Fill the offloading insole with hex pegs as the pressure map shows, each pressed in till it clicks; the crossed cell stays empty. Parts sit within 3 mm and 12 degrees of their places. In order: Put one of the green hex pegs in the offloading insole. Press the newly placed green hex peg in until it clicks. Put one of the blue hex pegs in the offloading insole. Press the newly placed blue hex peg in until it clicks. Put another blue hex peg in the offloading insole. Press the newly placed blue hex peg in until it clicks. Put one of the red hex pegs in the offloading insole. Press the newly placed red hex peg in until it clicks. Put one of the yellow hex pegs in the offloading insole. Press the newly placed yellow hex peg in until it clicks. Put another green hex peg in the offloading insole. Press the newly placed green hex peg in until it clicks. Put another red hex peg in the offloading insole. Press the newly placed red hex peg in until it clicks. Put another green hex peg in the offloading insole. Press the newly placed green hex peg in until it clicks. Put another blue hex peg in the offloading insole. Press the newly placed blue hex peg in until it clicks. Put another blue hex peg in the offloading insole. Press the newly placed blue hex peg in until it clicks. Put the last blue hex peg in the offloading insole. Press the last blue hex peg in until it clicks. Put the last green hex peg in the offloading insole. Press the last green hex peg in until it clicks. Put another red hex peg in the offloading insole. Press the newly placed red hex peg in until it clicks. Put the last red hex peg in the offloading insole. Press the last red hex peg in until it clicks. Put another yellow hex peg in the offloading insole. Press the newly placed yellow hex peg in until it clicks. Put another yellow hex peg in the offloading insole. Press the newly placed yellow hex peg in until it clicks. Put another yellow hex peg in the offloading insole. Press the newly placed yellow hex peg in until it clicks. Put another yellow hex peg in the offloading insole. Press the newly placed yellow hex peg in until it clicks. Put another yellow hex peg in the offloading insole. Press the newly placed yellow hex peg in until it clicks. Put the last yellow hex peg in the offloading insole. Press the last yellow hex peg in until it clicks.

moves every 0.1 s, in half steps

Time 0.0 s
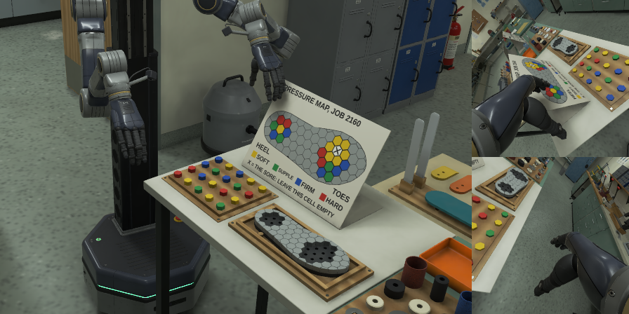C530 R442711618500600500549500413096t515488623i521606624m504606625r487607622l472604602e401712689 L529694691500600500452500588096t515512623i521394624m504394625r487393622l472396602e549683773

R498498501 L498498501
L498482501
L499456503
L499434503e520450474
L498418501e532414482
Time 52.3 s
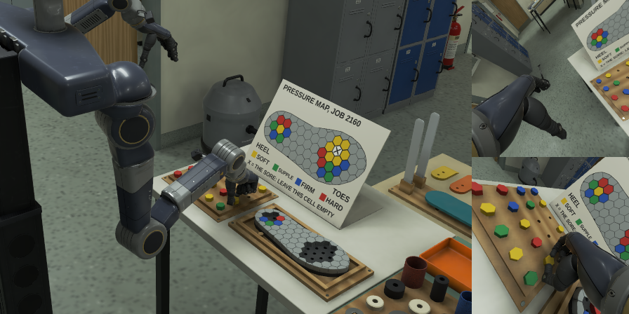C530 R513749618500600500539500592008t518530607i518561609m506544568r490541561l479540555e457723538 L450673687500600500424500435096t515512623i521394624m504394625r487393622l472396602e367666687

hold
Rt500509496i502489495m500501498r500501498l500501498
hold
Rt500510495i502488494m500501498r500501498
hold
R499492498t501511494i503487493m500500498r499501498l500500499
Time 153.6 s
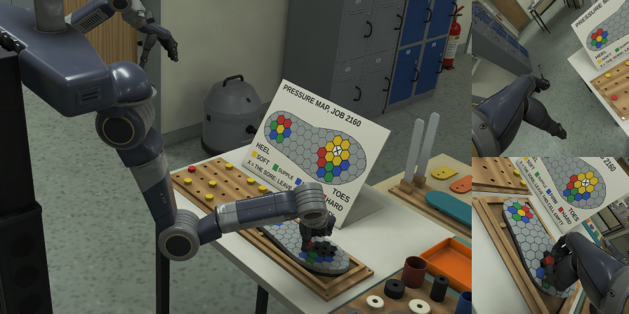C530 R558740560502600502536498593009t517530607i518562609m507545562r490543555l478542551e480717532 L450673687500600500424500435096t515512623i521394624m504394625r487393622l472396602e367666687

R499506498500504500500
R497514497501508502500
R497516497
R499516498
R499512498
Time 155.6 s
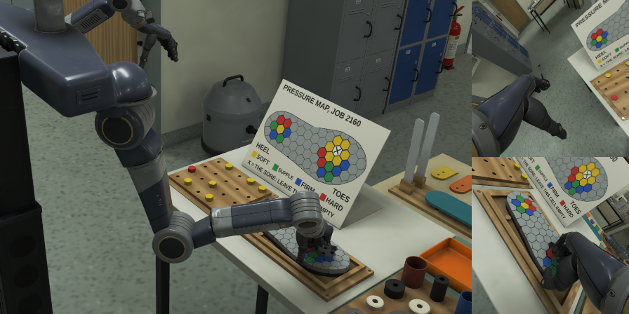C530 R556744555501600501539499592020t516522606i517572607m507543572r490541563l479539557e477718531 L450673687500600500424500435096t515512623i521394624m504394625r487393622l472396602e367666687

R498524496r500500502l500500502
R497528497
R496530495498500501500i499500502r500500502
R498526494i499501503r500500502l501500501
Ri499501503
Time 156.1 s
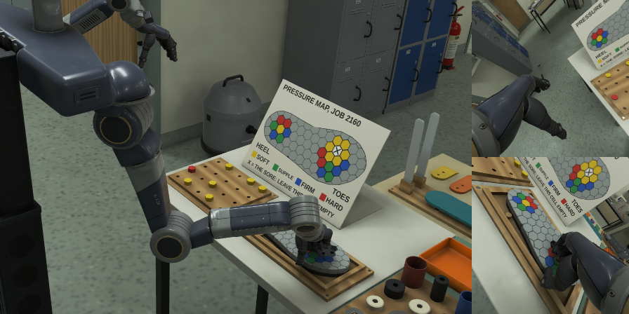C530 R556746555501600501540499592019t517523605i517572606m507543574r490541565l479539559e476718531 L449673687500600500424500435096t515512623i521394624m504394625r487393622l472396602e367666687

Rt500498502i499501504
hold
R497520497t500498503i499501504
R496502495
R495482498i499502504
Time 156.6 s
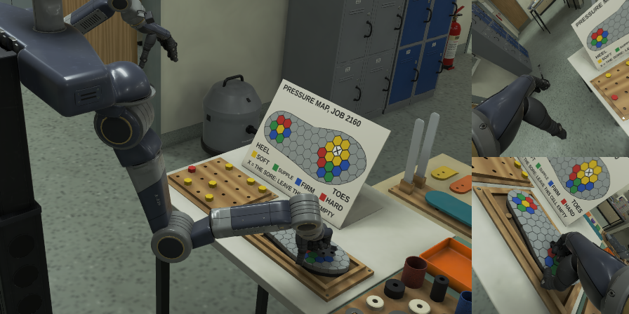C530 R556745555500600500539500592021t517521607i516572609m507543574r490541566l479539559e477718531 L450674687500600500424500435096t515512623i521394624m504394625r487393622l472396602e367666687

R490476508
R481476523t500500499i500500499
R463482542500502500500t500501499
R451484560500504500500i500499498
R443490576500504500500
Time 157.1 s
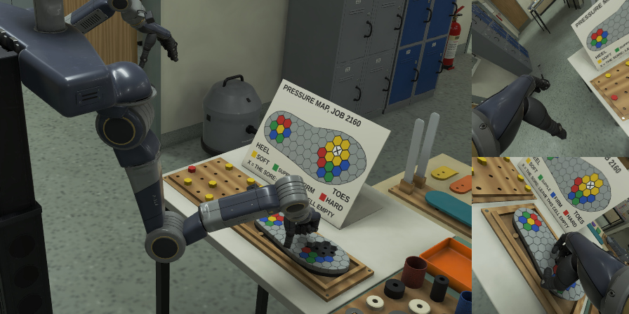C530 R547740566500600500541500591021t517522607i517572608m507543574r490541566l479539559e472720533 L450673687500600500424500435096t515512623i521394624m504394625r487393622l472396602e367666687

R437498583500504500500
R434500586500506500500
R432498587500506500500
R432500587502504499500
R434500586502504499500
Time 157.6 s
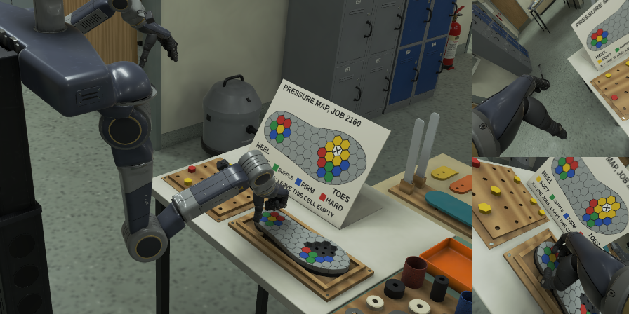C530 R529740591500600500546500589020t517522607i517572608m507543574r490541566l479539559e459722536 L450673687500600500424500435096t515512623i521394624m504394625r487393622l472396602e367666687

R434500584500506500500
R434500584
R434500586503504501500
R434498586503506501500
R434498584500506500500
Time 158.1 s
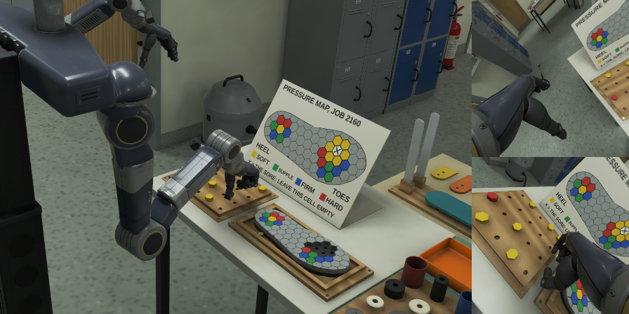C530 R511740616500600500550500587020t517522607i517572608m507543574r490541566l479539559e457723536 L450673687500600500424500435096t515512623i521394624m504394625r487393622l472396602e367666687

R434498586500504500500
R434500586502504499500
R435500584502506499500
R435500584501506502500
R435500584501506502500e542482554
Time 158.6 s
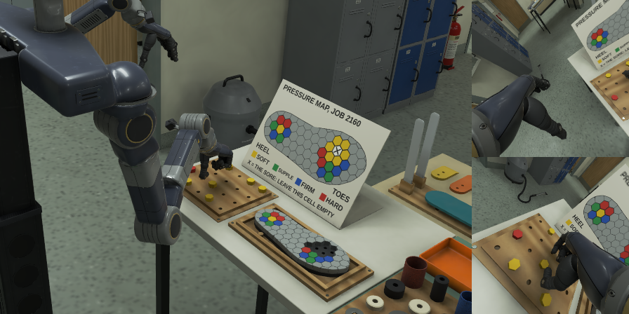C530 R492740640500600499554501584020t517522607i517572608m507543574r490541566l479539559e466721546 L450673687500600500424500435096t515512623i521394624m504394625r487393622l472396602e367666687

R439508578502504499500
R446518568502504499500
R457520553
R469518539502502499500
R480516524
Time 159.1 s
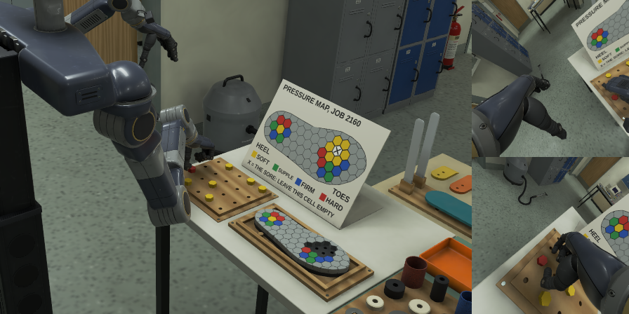C530 R480745657501600499557500582020t517522607i517572608m507543574r490541566l479539559e471716559 L450673687500600500424500435096t515512623i521394624m504394625r487393622l472396602e367666687

R488514512
R495506504
hold
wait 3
R500500496
R502500495
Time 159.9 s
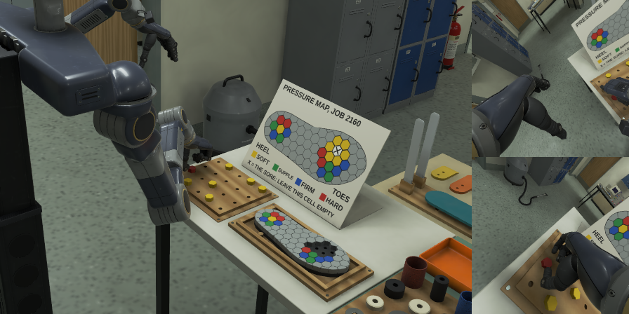C530 R479747658500600500557500582020t517522607i517572608m507543574r490541566l479539559e471716560 L450673687500600500424500435096t515512623i521394624m504394625r487393622l472396602e367666687

hold
hold
hold
R498508496500496500500t501504500i501495500
R498516496500494500500
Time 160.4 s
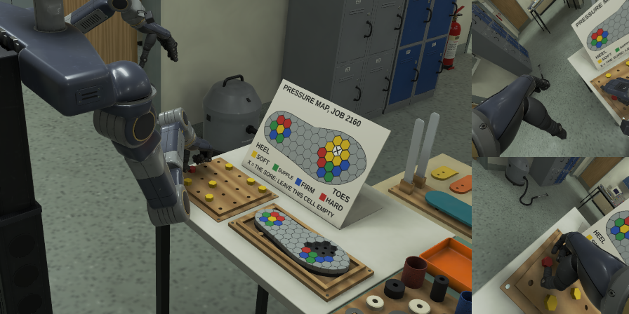C530 R480748657500600500555500583017t517524607i517569608m507543574r490541566l479539559e471716559 L450673687500600500424500435096t515512623i521394624m504394625r487393622l472396602e367666687

R498512496501496502500i501495500
Rt500502500i500495500
Rt500502500i500495500
Rt500502500i501495500
Rt500503500i501495500
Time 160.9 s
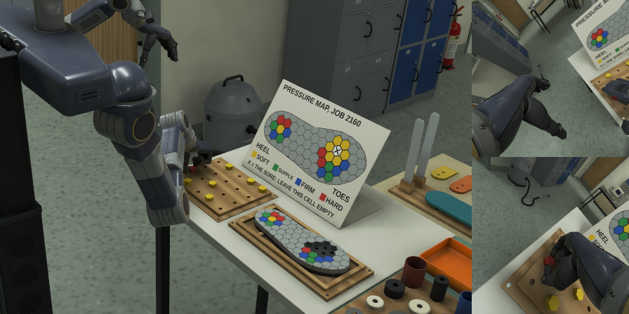C530 R479749657500600500554500584010t517528607i518562608m507543574r490541566l479539559e470716558 L450673687500600500424500435096t515512623i521394624m504394625r487393622l472396602e367666687

Rt500504500i501495500
Rt500502498i500498498
Rt501506497i501494496m500500497r500500498l500500498
Rt501511495i502490494r500500497
Ri502489494m500500497l501500497
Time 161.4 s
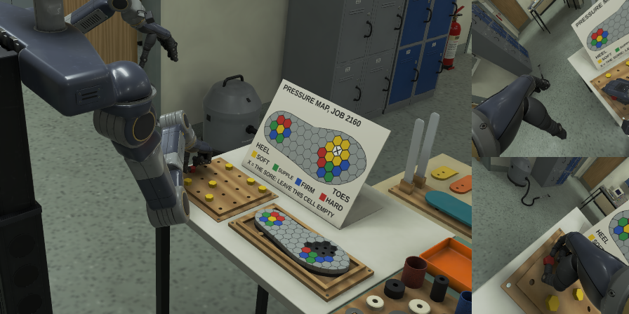C530 R479749657500600500554500584008t518529607i519562608m507543571r490541563l479539558e470716558 L450673687500600500424500435096t515512623i521394624m504394625r487393622l472396602e367666687

Rt500512494i502487493m500500497r500500497
Rm500500497r500500497l501500498
R501498497m500500497l500500498
R501490497m500500497r499500497l500500498
R501480497
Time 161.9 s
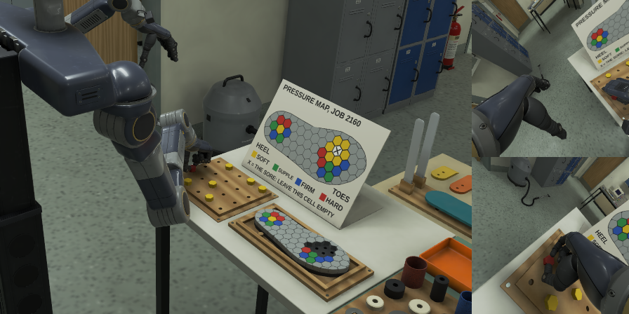C530 R480748657500600500554500584008t518530607i518562608m507543567r490541559l479539554e471716558 L450673687500600500424500435096t515512623i521394624m504394625r487393622l472396602e367666687

R499470498m500500497r500501497l500501498
R500464496
R508468488
R520476476499498498500m500501498r499501498l500501499
R534480457499496498500
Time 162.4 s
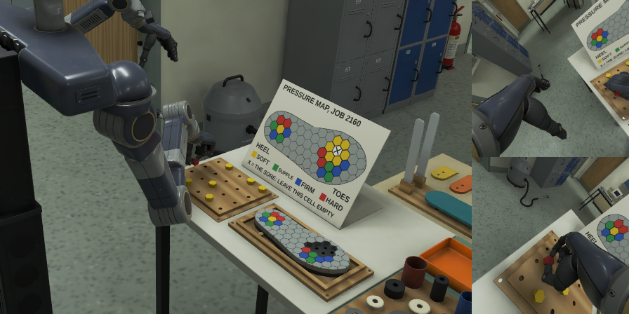C530 R483740654501600500553500585008t518530607i518562608m507544563r490542557l479541552e472716558 L450673687500600500424500435096t515512623i521394624m504394625r487393622l472396602e367666687

R546482444500496500500
R557490430500496500500
R567496422500496500500
R568498419497494499500
R569500421497494499500
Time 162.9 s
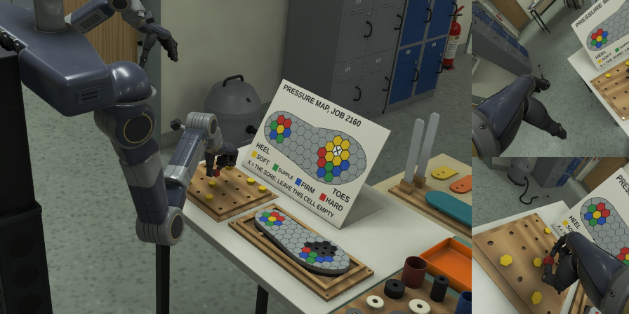C530 R500738634501600499549500587008t518530607i518562608m507544563r490542556l478541552e467720545 L450673687500600500424500435096t515512623i521394624m504394625r487393622l472396602e367666687

R569500421499496498500
R568498419499496498500
R568498419499494498500
R569500421499494498500
R569500421500494500500
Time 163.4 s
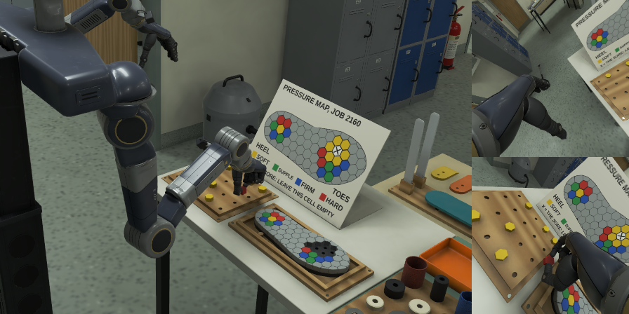C530 R519738612502600500545499589008t518530607i518562608m507544563r490542556l478541552e462722538 L450673687500600500424500435096t515512623i521394624m504394625r487393622l472396602e367666687

R568500419498496501500
R568500419497496499500
R569500421499494498500
R571498420499494498500e535494490
R568498419497496499500
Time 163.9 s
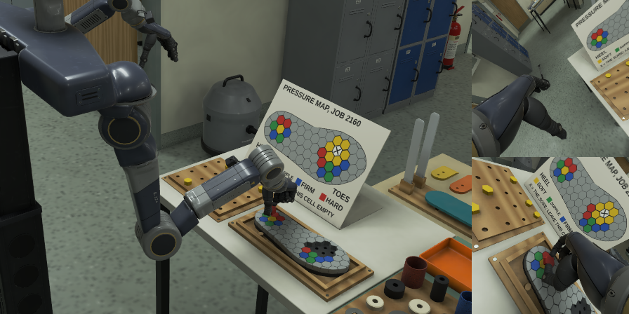C530 R539738590503600499541500591008t518530607i518562608m507544563r490542556l478541552e467721536 L450673687500600500424500435096t515512623i521394624m504394625r487393622l472396602e367666687

R568500419499496498500
R567500422499494498500
R561502429
R553504436499496498500
R543506447
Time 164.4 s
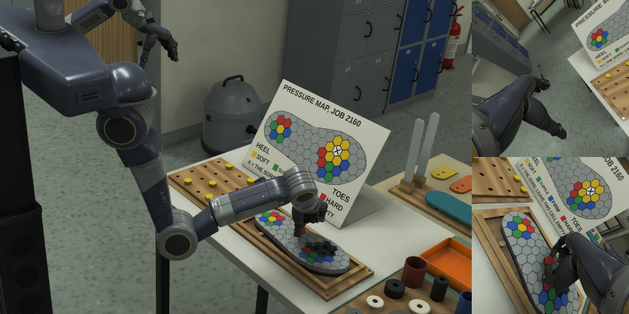C530 R556739570504600498536500593008t518530607i518562608m507544563r490542556l478541552e478718533 L450673687500600500424500435096t515512623i521394624m504394625r487393622l472396602e367666687

R533506460500498500500
R520504476
R510504487
R503502492499500498500
hold
